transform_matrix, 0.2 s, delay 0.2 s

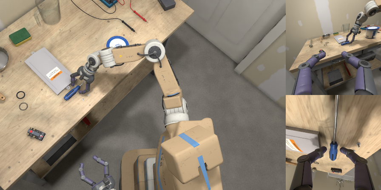R 508 -441 926, 44 23 -87, -70 70 -16, 35, tips 0 -26 146, 0 26 146. L 439 -45 1083, 51 -84 -19, -86 -49 -13, 42, tips 0 30 146, 0 -29 147. Camera 386 131 2311, -14 -35 -93, -99 6 13
right matrix: -0.569 -0.698 0.435 0.508 -0.677 0.698 0.234 -0.441 -0.467 -0.161 -0.869 0.926; gripper: 0.035; thumb: 0.000 -0.026 0.146; index: 0.000 0.026 0.146
left matrix: -0.018 -0.860 0.510 0.439 -0.226 -0.493 -0.840 -0.045 0.974 -0.131 -0.185 1.083; gripper: 0.042; thumb: 0.000 0.030 0.146; index: 0.000 -0.029 0.147

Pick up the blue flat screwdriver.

right matrix: -0.569 -0.698 0.435 0.509 -0.677 0.698 0.235 -0.441 -0.467 -0.161 -0.869 0.922; index: 0.000 0.026 0.147
left matrix: -0.018 -0.860 0.510 0.439 -0.226 -0.493 -0.840 -0.045 0.974 -0.130 -0.185 1.083
